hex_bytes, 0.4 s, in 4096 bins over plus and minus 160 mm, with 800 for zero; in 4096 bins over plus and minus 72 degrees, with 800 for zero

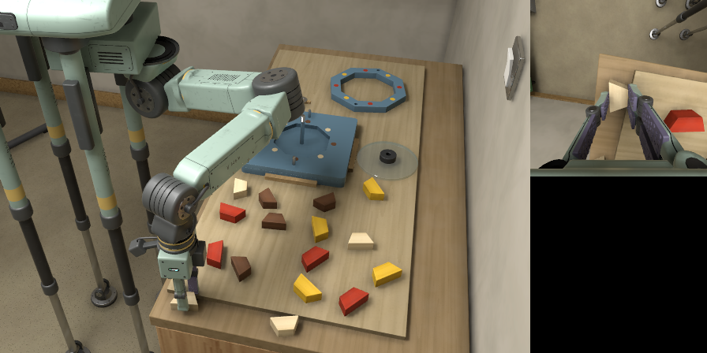R -154 879 686, 0 100 0, 7 0 100, 29. Base. Camera 1771, 0 65 76, 100 0 0

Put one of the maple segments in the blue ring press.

7F580E70C800800800D7B800800800
